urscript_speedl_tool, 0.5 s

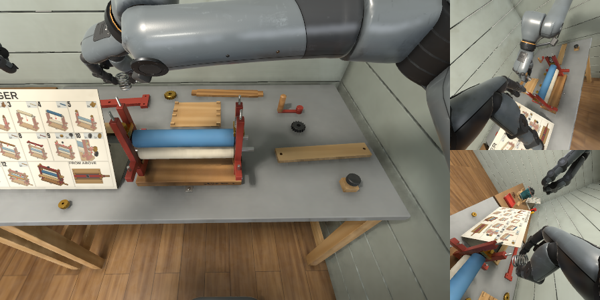R -213 248 400, -7 88 47, -99 -11 6, 10, tips 17 28 124, 25 63 125, 6 45 63, -14 43 57. L -349 156 243, 0 100 1, -57 1 -82, 96, tips 17 13 122, 29 -106 123, 6 -107 125, -18 -107 121. Base. Head 0 50. Camera 601, 0 77 64, 100 0 0

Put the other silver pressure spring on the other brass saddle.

speedl(in_tool([0.047, 0.086, 0.114, 0.03, -0.14, 0.24]), a=5) # right
rq_move(255) # right
set_thumb([0.000, 0.000, 0.000]) # right
set_index([0.000, 0.000, 0.000]) # right
set_middle([0.000, 0.000, 0.000]) # right
set_ring([0.000, 0.000, 0.000]) # right
speedl(in_tool([0.000, 0.000, 0.000, 0.00, 0.00, 0.00]), a=5) # left
rq_move(0) # left
set_thumb([0.000, 0.000, 0.000]) # left
set_index([0.000, 0.000, 0.000]) # left
set_middle([0.000, 0.000, 0.000]) # left
set_ring([0.000, 0.000, 0.000]) # left
set_base([0.000, 0.000, 0.000])
set_head([0.00, 0.00])
